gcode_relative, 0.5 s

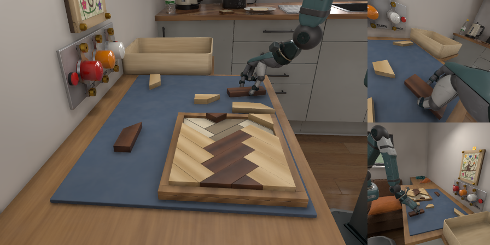R 339 -334 31, 43 3 -90, 12 -99 2, 24, tips 15 18 124, 15 71 125, 6 44 65. Base. Camera 773 446 382, -24 -85 -48, -96 28 -2

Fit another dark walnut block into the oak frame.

G91 G1 X43.3 Y33.4 Z39.7 A0.4 B-0.2 C6.5 S9.4
